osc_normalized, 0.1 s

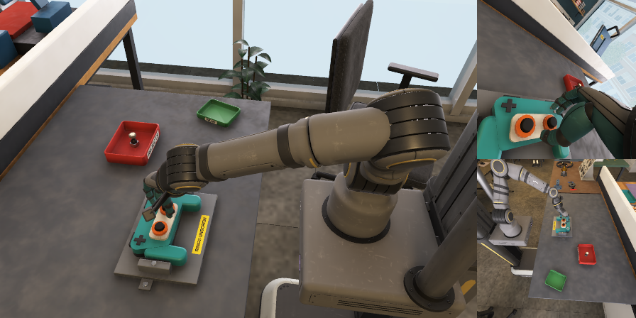R 474 80 966, -1 0 -100, 74 -67 0, 39, tips 12 14 104, 20 65 105, 5 66 106. Base. Camera 263 524 1560, 8 -71 -70, -99 -13 1

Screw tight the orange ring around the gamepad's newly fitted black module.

[-0.001, 0.013, -0.009, 0.008, 0.008, 0.280, 0.02, 0.000, 0.000, 0.000, 0.000, 0.000, 0.000, 0.000, 0.000, 0.000, 0.000, 0.000, 0.000]
